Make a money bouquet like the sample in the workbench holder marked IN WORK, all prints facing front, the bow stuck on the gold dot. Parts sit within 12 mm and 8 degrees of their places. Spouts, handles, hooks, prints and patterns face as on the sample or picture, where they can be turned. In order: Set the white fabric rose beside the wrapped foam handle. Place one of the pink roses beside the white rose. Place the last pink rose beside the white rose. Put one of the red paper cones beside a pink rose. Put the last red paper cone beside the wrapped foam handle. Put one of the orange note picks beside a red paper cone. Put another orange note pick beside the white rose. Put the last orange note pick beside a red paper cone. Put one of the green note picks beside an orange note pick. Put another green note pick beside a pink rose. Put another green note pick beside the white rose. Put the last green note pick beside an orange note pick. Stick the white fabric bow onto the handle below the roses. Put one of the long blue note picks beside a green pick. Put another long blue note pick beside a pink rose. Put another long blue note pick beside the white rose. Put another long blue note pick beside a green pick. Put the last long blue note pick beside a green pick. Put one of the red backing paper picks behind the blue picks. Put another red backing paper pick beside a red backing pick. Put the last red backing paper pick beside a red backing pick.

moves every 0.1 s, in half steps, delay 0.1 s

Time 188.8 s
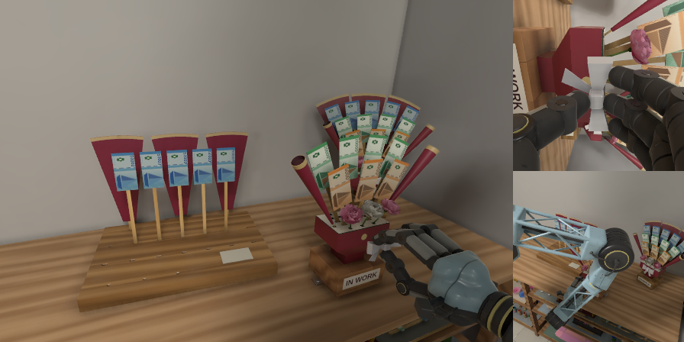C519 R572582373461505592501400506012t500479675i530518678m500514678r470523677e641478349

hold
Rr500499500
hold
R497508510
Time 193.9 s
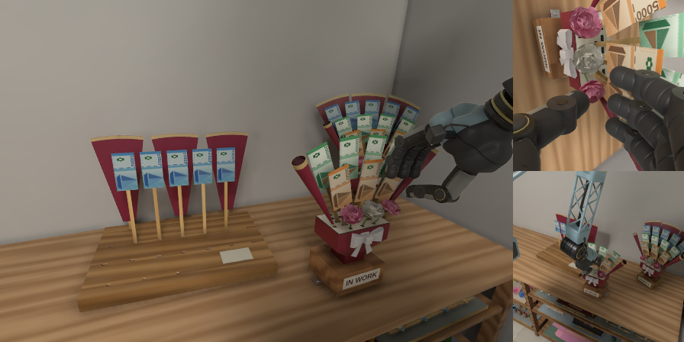C519 R575545380473578557480438576018t500478676i530520678m500519678r470520678e610379349

R440424536485500493500
R431424542484502492500
R425428546484502492500
R419436548484502492500
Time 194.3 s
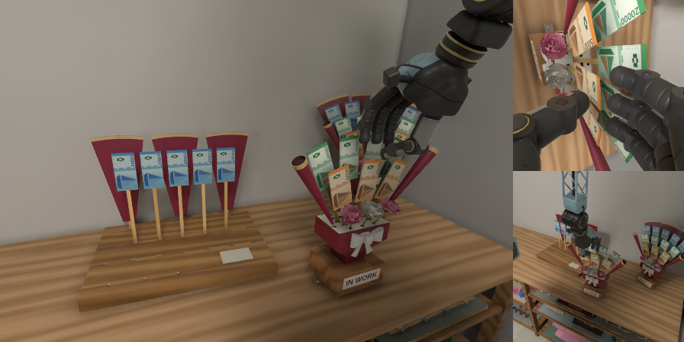C519 R561528388478585548478448583018t500478676i530520678m500519678r470520678e590358337

R414450552484500492500
R409460555483500493500
R406472555484500492500
R408484554485500493500
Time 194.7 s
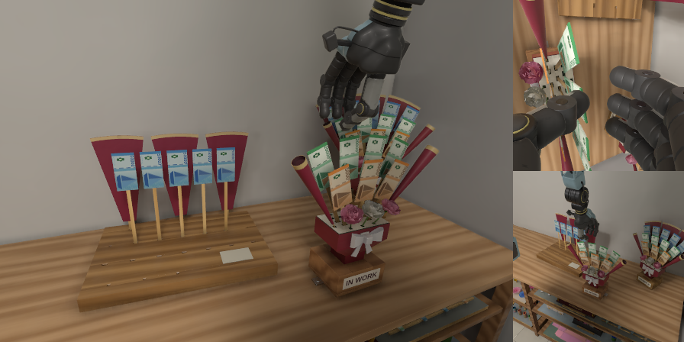C519 R542518399484592537476460589018t500478676i530520678m500519678r470520678e572349330

R406498555485500493500
R408508556487500492500
R405516556488500494500
R404524554489500495500
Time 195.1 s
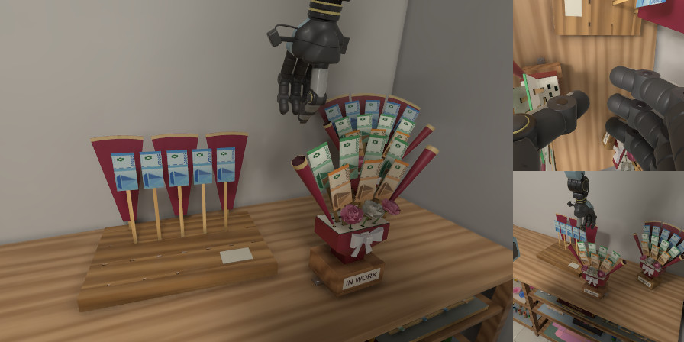C519 R522518411489596526474472592018t500478676i530520678m500519678r470520678e555353334

R408534554491498494500
R411540554491498494500
R411544551491498494500
R415548549492498496500
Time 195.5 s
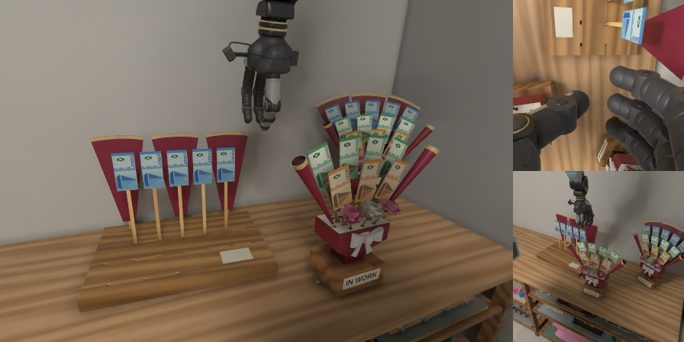C519 R501526422493598518472481594018t500478676i530520678m500519678r470520678e539366343

R419550545492498496500
R427548542493498497500
R443540534496500498500
R460530524497500500500
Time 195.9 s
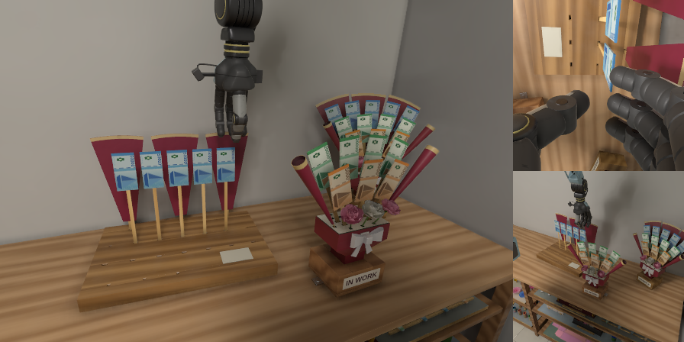C519 R484537432496599511470489595018t500478676i530520678m500519678r470520678e527383352

R478516511
R495506503
hold
hold
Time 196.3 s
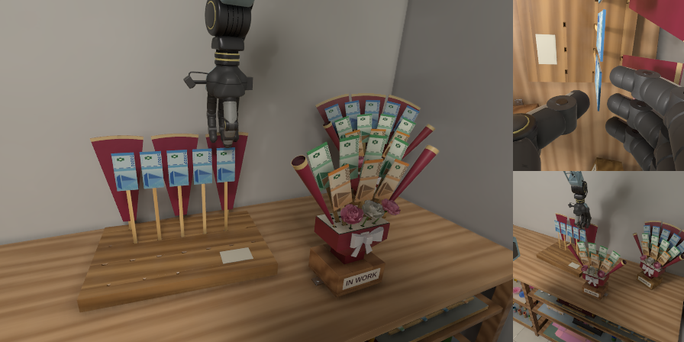C519 R480540434496599510470490595018t500478676i530520678m500519678r470520678e523390355

R500518503
R496538505502500499500t500502500i500499500m500499500r500498500
R496546505t500506500i500495500m500495500r500495500
R498540504
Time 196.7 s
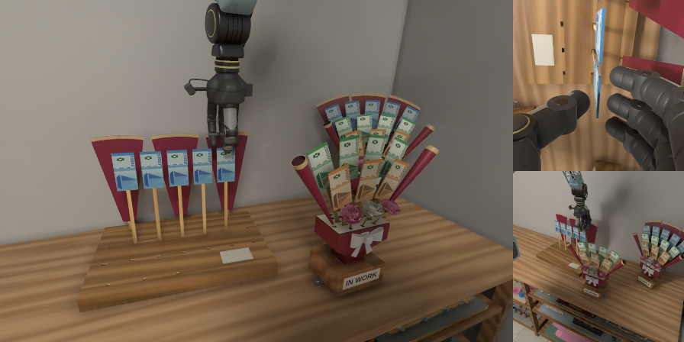C519 R480545434496599510470489595016t500479676i530519678m500519678r470519678e522393356

R498522501t500506500i500495500m500495500r500495500
Rt500506500i500495500m500495500r500495500
R500498500t500506500i500495500m500495500r500495500
Rt500506500i500495500m500495500r500495500
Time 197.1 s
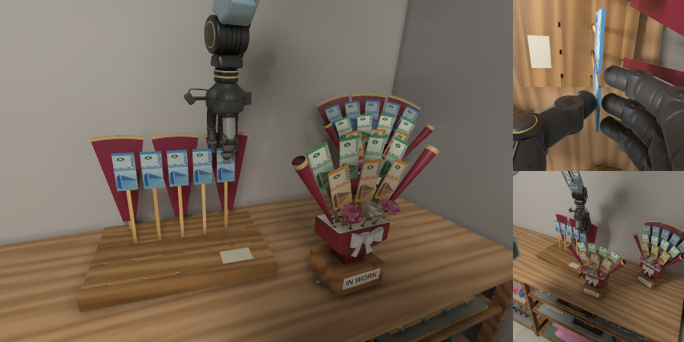C519 R479549435496599510470489595003t500486676i530513678m500513678r470513678e521397358

Ri500495500m500495500r500495500
R500496500t500503498i500499499m500498499r500499499
R500478503t500509495i500497498m500496497r500497498
R499456506t500514492i500495497m500493496r500494497
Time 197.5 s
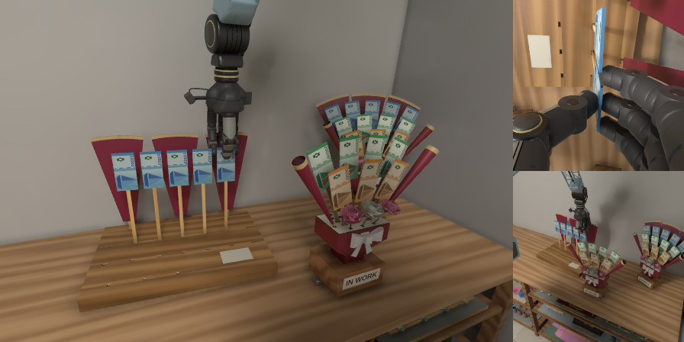C519 R480549435496599510470489595000t500489677i530509678m500511679r470510678e521397358

R501444504t500515492i500494497m500492496
R500450500t500514494m500491497
R500470500t500513494r500494497
hold
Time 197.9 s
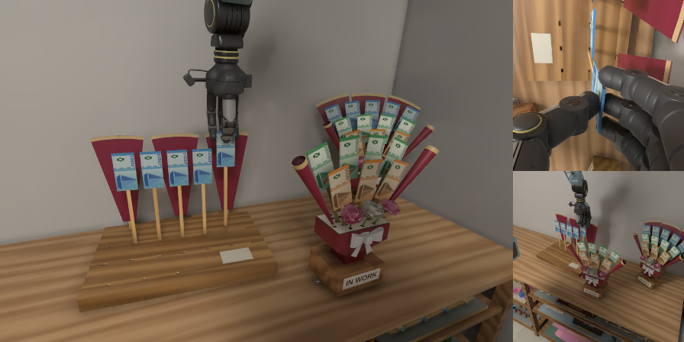C519 R479538436496599511470489595000t500491675i530509677m500511678r470509678e523390355

R500500500
hold
hold
hold
R517488500498500501500
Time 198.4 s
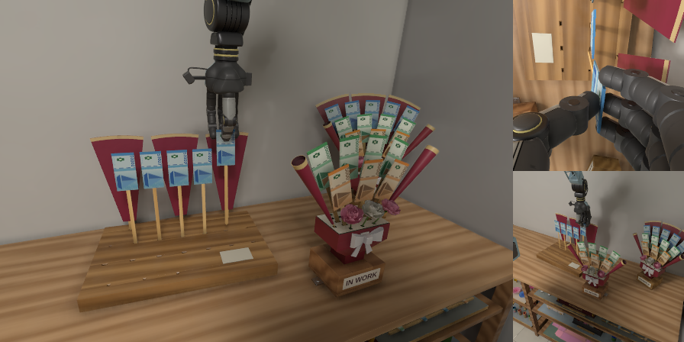C519 R479538436496599511470489595000t500491675i530509677m500511678r470509677e523390355

R537474500498498504500e547476503
R569466500495498506500
R596468500493498507500
R608470499493496510500
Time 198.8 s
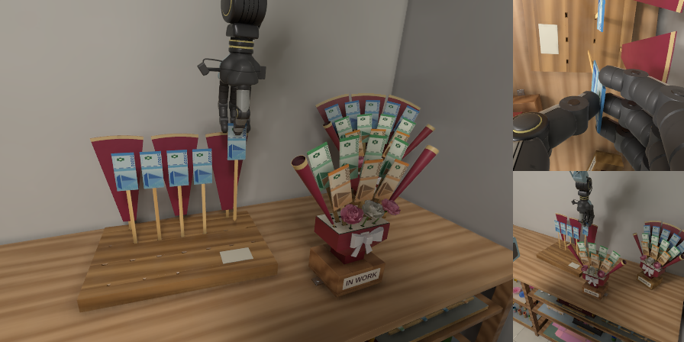C519 R490532436493599508469490595000t500491675i530509677m500511678r470509677e532385355

R609472498491496511500
R610472500491498511500
R610476500491498509500
R610478500491496509500
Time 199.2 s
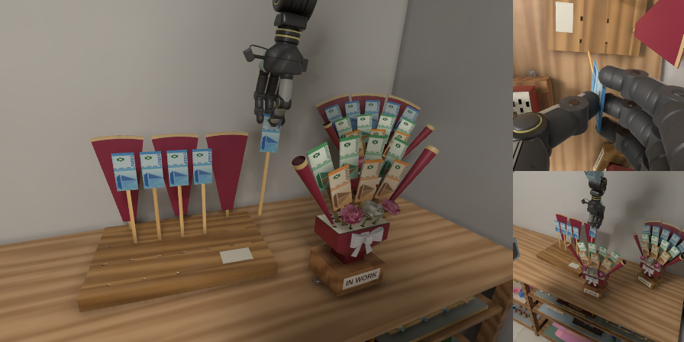C519 R514526436486599503468493594000t500491675i530509677m500511678r470509677e554379356

R610478500491496509500
R612478498493498510500
R612478498491498511500
R610478500490496510500
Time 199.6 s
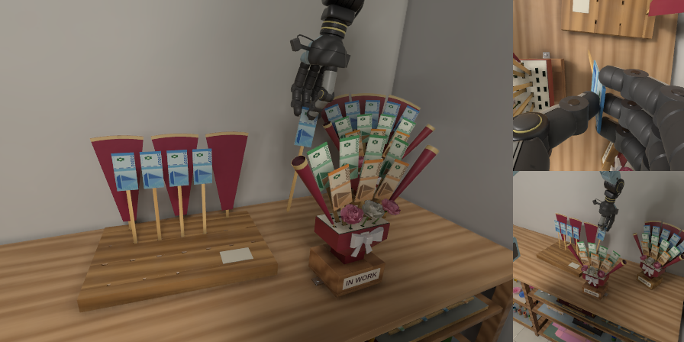C519 R538521435479598497466496594000t500491675i530509677m500511678r470509677e575376355

R609480501491496509500
R610482500493496510500e586512490
R611484497493498510500e586518490
R612486498491498509500i500495498m500490496r500495498
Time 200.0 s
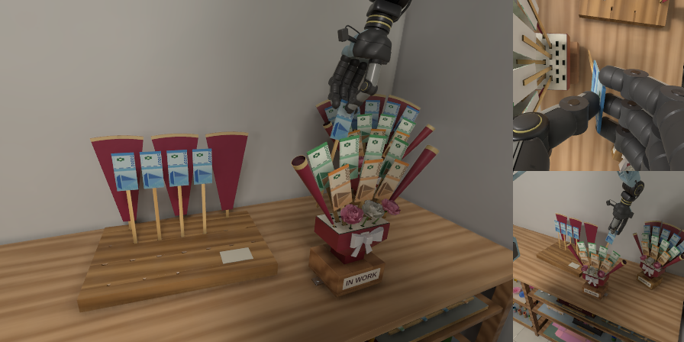C519 R562517435472596491463498593000t500491675i530509677m500511678r470509677e594378353

R608488496491496509500
R598490496493496510500
R590496495493498510500
R567506494495498506500
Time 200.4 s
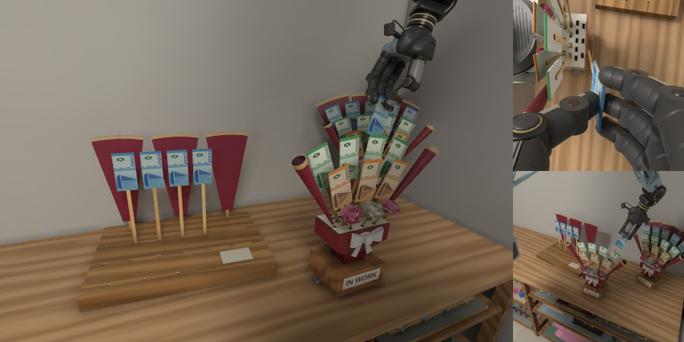C519 R585514434465593485461501592000t500491675i530509677m500510678r470509677e610382351

R537512493495498503500
R514510495
hold
hold
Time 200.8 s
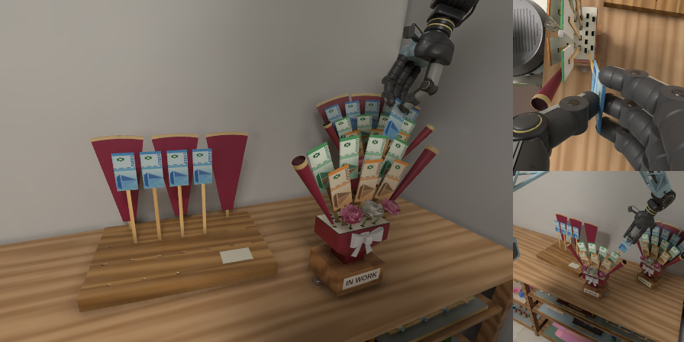C519 R593516433463591482460502592000t500491675i530509677m500510678r470509677e616387351

hold
R499500498
R500502493
R502504489
R500506490
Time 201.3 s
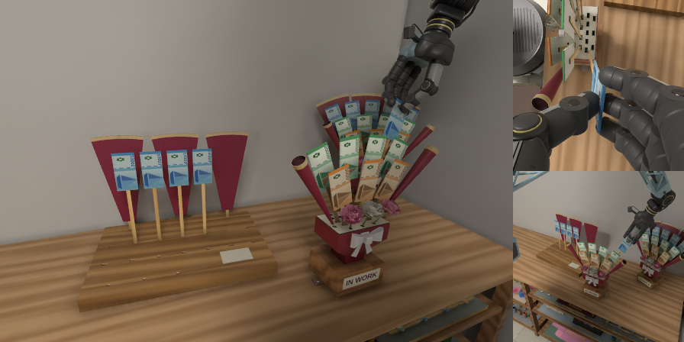C519 R593516433463591482460503592000t500491675i530509677m500510678r470509677e616386350

R498508494
R498508497
R498510497
R495510496
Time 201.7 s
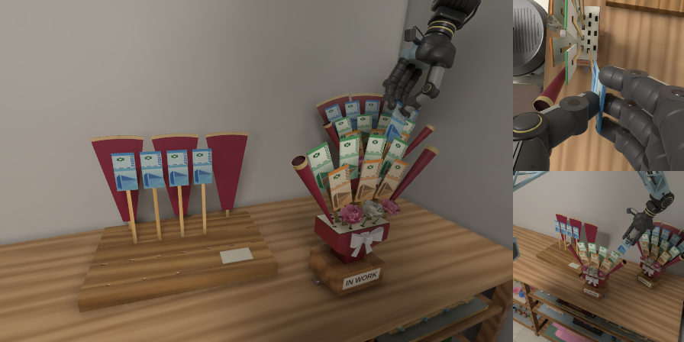C519 R593518431463591482460503592000t500491675i530509677m500510678r470509677e617386350

R495510496
R492514496
R492514496
R494516495
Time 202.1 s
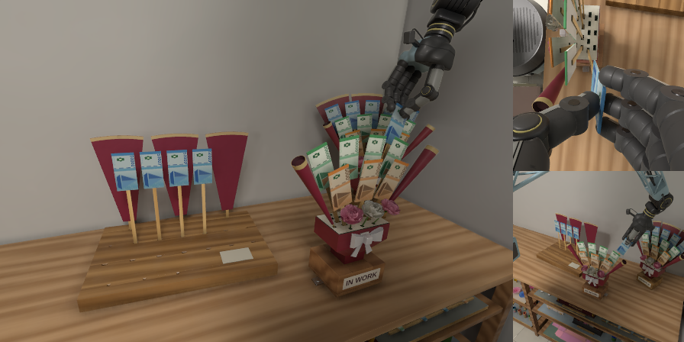C519 R592519431463591482460502592000t500491675i530509677m500510678r470509677e616387351

R494514495
R494514495
R494514495
R494516495
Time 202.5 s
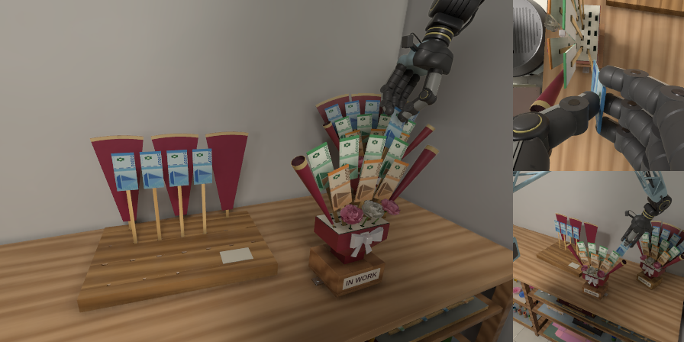C519 R591522430463591482460502592000t500491675i530509677m500510678r470509677e616388351

R492516496
R492514496m500489495
R493514493
R493514493
